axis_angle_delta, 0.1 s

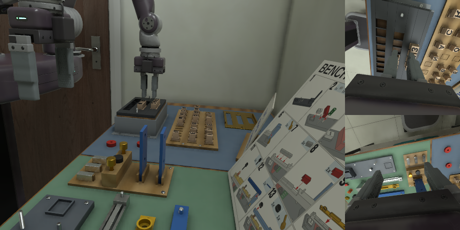R 280 -226 199, 0 0 -100, -1 100 0, 94. L 363 182 104, 0 0 -100, 100 1 0, 24. Base. Camera 551 -617 292, -12 95 -30, 99 15 5

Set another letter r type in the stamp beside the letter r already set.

right position: 0.1 0.1 0.0; rotation: -0.68 0.73 -0.08 0.1
left position: 3.5 3.5 0.3; rotation: 0.60 0.80 -0.01 0.2
base: 0.0 0.0 0.0
